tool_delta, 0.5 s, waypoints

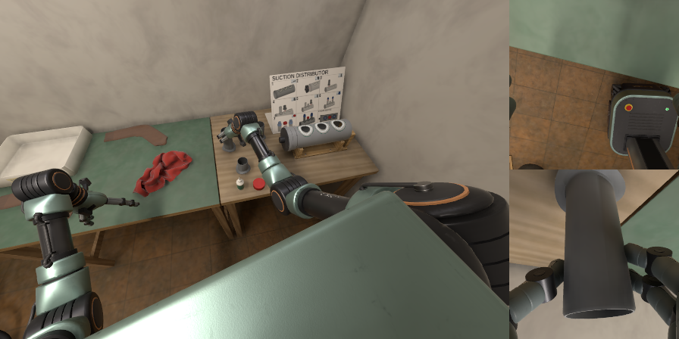R -135 604 606, -44 77 47, -73 0 -68, 41, tips 0 -29 145, 12 30 146, -12 29 146. L -510 594 211, -3 100 8, 91 0 41, 126, tips 0 75 145, 12 -74 147, -12 -74 147. Base. Head -24 56. Camera 714, 0 83 55, 100 0 0

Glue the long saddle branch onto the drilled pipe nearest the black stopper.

R484446426503499522485t500531488i500473492m500475492 L500500500 B500500500
